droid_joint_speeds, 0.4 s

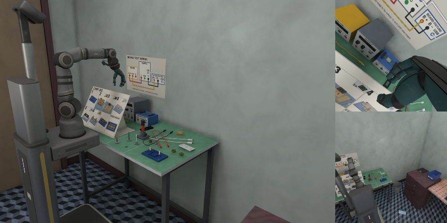R joints 51 -9 52 98 4 66 7, 434 52 323, -25 1 -97, 96 -8 -25, 34, tips 12 17 104, 18 63 105, 3 63 106. Torso joints 526. Base. Camera -548 -1275 649, 71 63 -30, 67 -74 2

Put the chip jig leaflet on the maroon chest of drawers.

[-0.82, 0.95, 0.32, -0.52, -1.21, 0.32, 1.17, 0.58, 0.000, 0.000, 0.000, 0.000, 0.000, 0.000, 0.000, 0.000, 0.000, 0.000, 0.000, 0.000, 0.000]
